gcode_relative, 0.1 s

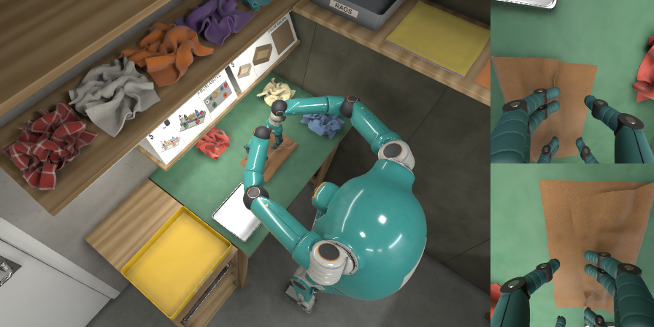R 542 -215 41, 4 13 -99, -100 0 -4, 36, tips 0 -27 146, 12 26 147, -12 26 147. L 542 -93 55, 17 -6 -98, 99 1 17, 36, tips 0 27 146, 12 -26 147, -12 -26 147. Base. Camera 65 607 1422, 31 -41 -86, -78 -62 1

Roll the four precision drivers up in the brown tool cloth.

T1 G91 G1 X-0.6 Y5.5 Z-4.4 A0.7 B0.4 C0.0 S35.8
T2 G91 G1 X0.1 Y0.9 Z0.0 A-0.4 B-0.1 C0.0 S35.8
